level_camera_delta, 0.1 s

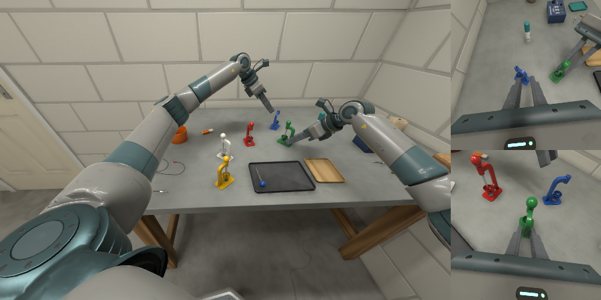R 302 401 567, -40 76 50, 78 0 62, 22. L 221 309 709, 63 77 8, 13 0 -99, 24. Camera 1280, 0 63 78, 100 0 0

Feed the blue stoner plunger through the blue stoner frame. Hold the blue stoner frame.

R505477478500503500500 L500500500
